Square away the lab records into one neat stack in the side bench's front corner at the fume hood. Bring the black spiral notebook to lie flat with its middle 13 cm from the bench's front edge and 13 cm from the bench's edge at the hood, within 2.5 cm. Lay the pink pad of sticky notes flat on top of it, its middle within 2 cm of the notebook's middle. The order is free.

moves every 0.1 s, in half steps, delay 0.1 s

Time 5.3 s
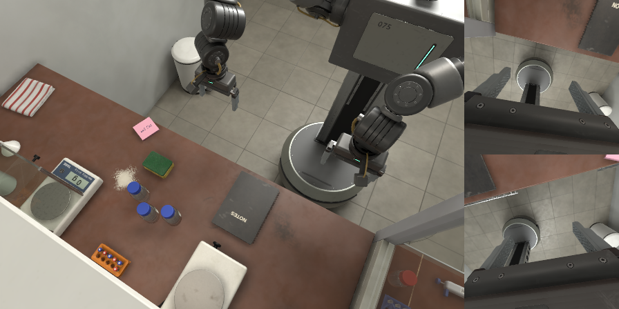C565 R481687386500600500413500550110e486599445 L568681321500600500413500550110e628584342

hold
R500494500 L500494500
R500482500e500484500 L500482500e500484500
R500466500e500466500 L500466500e500466500
R503452500e500454500 L502452501e500454500
R503444500e504450501 L502444501e502450504
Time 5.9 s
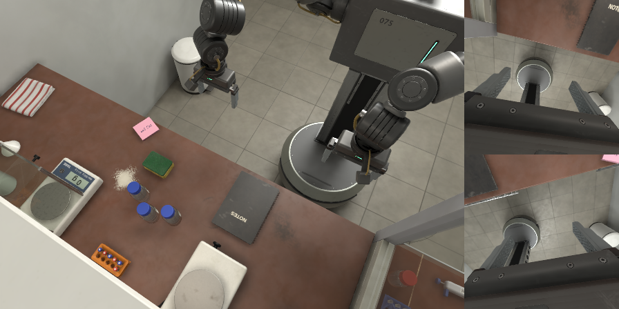C565 R481680386500600500413500550110e486593446 L568674321500600500413500550110e628579342

R502448501e503452500 L502448501e503454503
R500456500e500456500 L501456498e500458500
R500460500e498458499 L501462498e498458499
R500456500e500456500 L498458499e500456500
R500456500e500456500 L500456500e500456500
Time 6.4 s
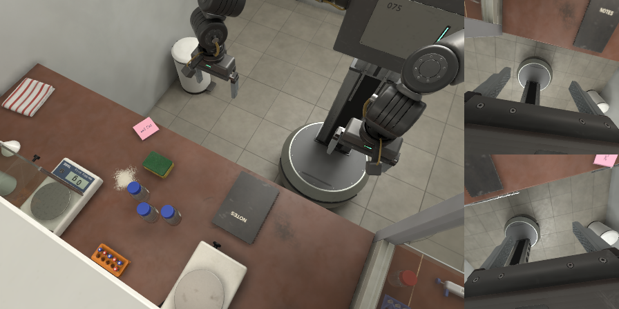C565 R481668386500600500413500550110e486581446 L568662321500600500413500550110e628567342

R502460501e498460499 L502458501e500458500
R502468501e497464497 L502468501e498462496
Re496476499 L500484500e497476495
L500496500
hold
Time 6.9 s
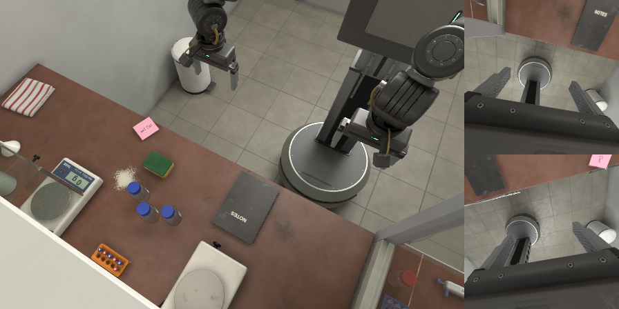C565 R481662386500600500413500550110e486574445 L568656321500600500413500550110e628559342

R498498499
hold
hold
R490514515495504503500
R476534532489508507500
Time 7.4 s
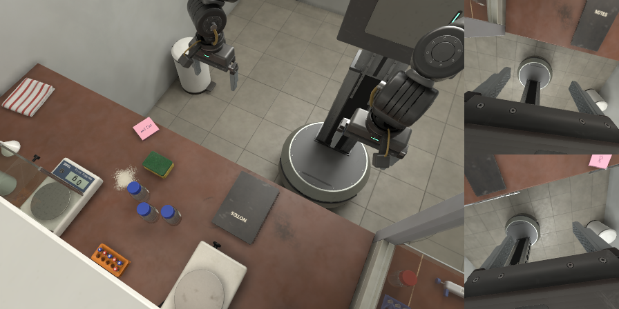C565 R480664387499600498414500551110e485575447 L568656321500600500413500550110e628559342

R461556553485512508500
R450566565483512511500
R446570570481514513500
R447570566480514515500
R449568564481514516500
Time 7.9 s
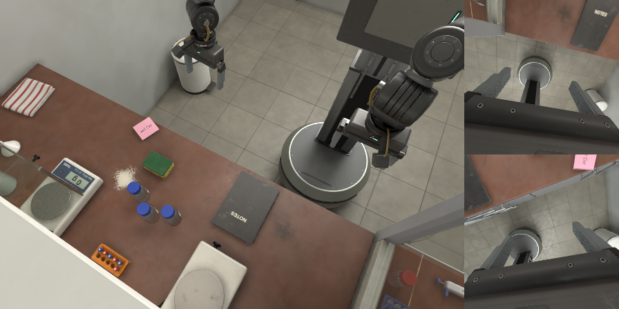C565 R467681404487598483421500561110e478592471 L568656322500600500413500550110e628559342

R446570564481516516500
R443570562481516516500
R440572559483514517500
R437574557483514517500e533676588
R433574551483516517500e548676574
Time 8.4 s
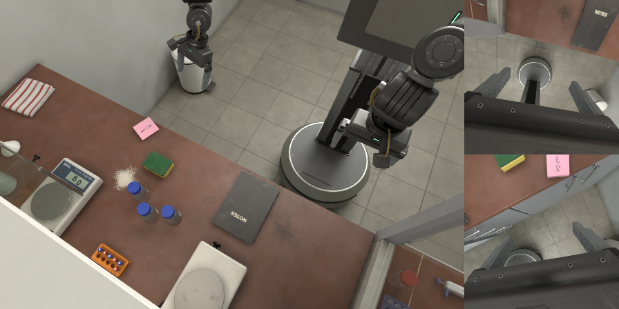C565 R454697417473592471428501570110e481628496 L568656322500600500413500550110e628559342

R430574543485516518500e555650556
R426572529486516520500e550612537
R420572511489514517500e532578511
R415568489491510514500
R414558462495506509500
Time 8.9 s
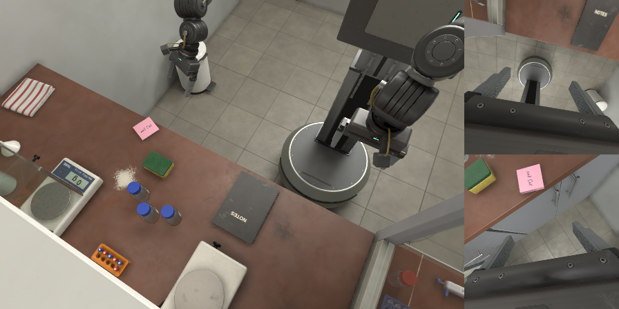C565 R435717423457583465437500578110e490655503 L568656322500600500413500550110e628559342

R417550443
R421538429
R426532420499500502500
R433526415
R439520417
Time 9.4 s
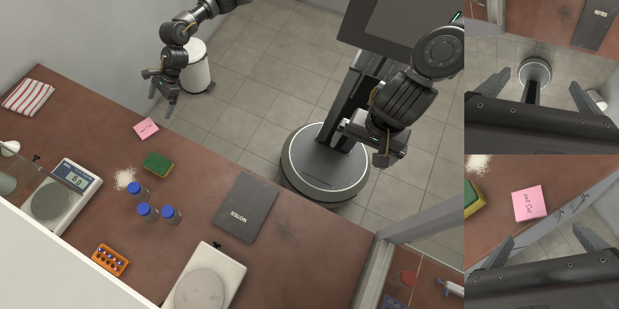C565 R414729403456582465438500578110e485667479 L568656321500600500413500550110e628559342

R450514432
R462508449
R478502474
hold
hold
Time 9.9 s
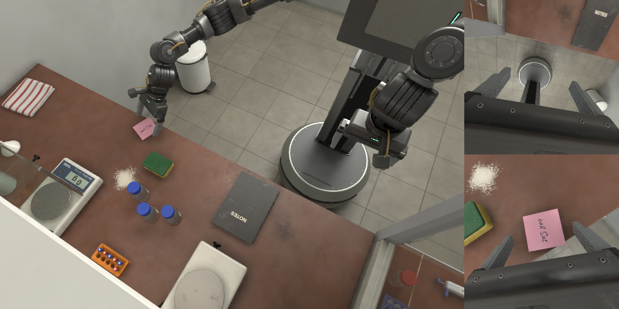C565 R408731393455582465438500578110e483669462 L568656321500600500413500550110e628559342

R499498504
hold
hold
R493510496
R486522491
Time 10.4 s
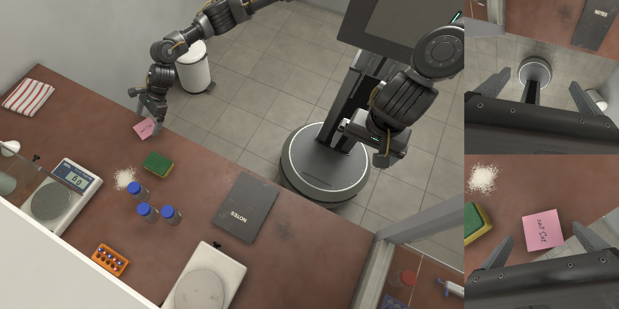C565 R407732393455582465438500579110e483669462 L568656321500600500413500550110e628559342

R486528488500498500500
R488522490
R492512494
hold
hold
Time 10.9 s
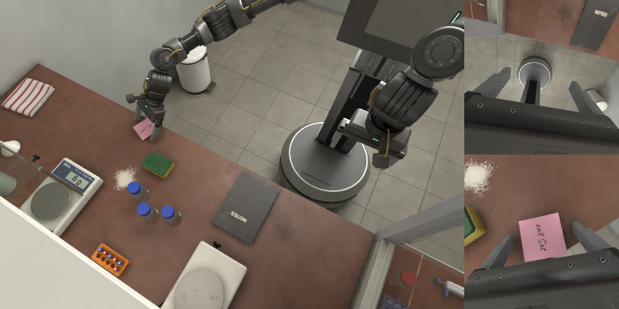C565 R405736391455582464437500578110e483670457 L568656321500600500413500550110e628559342

R500498500500500500460
R500498500500500500460
R500500500500500500460
R500500500500500500467
hold
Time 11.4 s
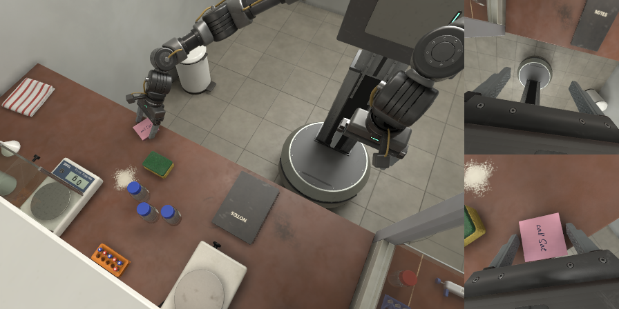C565 R404736391455582464437500578075e483670457 L568656321500600500413500550110e628559342

hold
R502496501
R502482501500500500492
R500466500
R500458500
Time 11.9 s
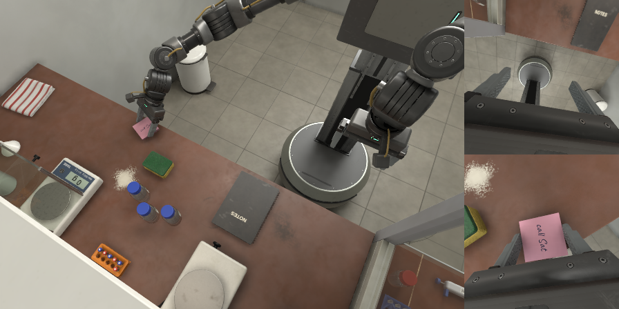C565 R405732391455582464437500578075e482669458 L568656321500600500413500550110e628559342

R500462500
R500476500
hold
hold
hold
R523500482500498500500
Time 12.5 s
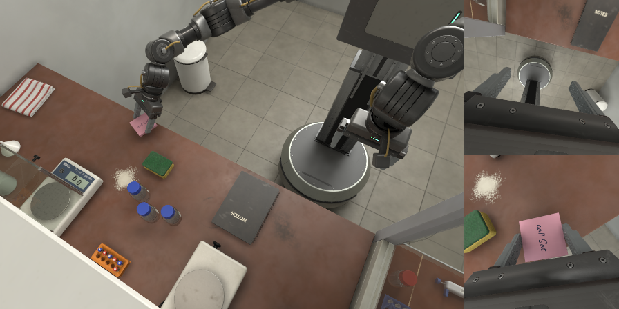C565 R404728391455582464437500578075e481667458 L568656321500600500413500550110e628559342

R549500463500496500500
R575500442500492500500
R585498430500490500500
R594498422500488500500
R593500424500490500500
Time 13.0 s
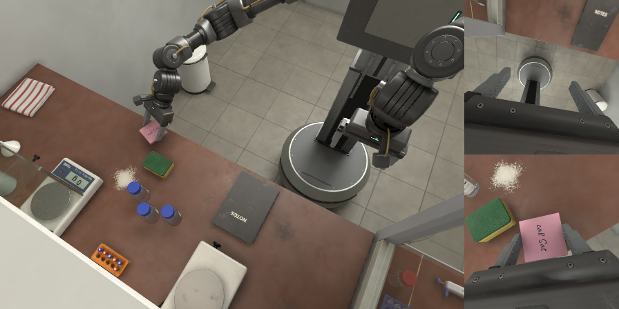C565 R422728377458582462432500574075e485674457 L568656321500600500413500550110e628559342

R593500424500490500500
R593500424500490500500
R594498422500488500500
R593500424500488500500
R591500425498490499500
